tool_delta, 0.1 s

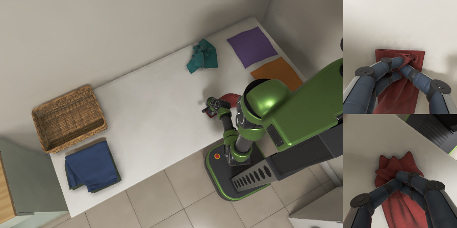R 525 1538 649, 0 100 0, -42 0 -91, 0, tips 0 -5 144, 12 3 146, -12 5 146. L 212 1538 614, 0 100 1, -55 -1 84, 0, tips 0 8 145, 12 -3 146, -12 -2 145. Base. Camera 1560, -3 93 36, 100 3 0

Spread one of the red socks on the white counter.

R500500500500500500519t500481501i500521500m500518500 L500500501500500500518t500516501i500479501m500482501 B500500500
